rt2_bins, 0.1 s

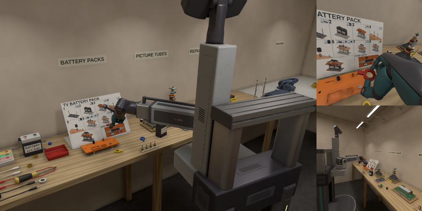R 573 402 958, 20 35 -91, 86 -50 -1, 11, tips 17 26 104, 17 72 105, 7 33 70, -8 29 65, -17 30 57. Base. Camera -748 727 1603, 84 -41 -35, -43 -90 2

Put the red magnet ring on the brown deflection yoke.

0 136 111 134 127 128 133 255 128 128 128 128 128 128 128 128 128 128 128 128 128 128 128 128 128 128
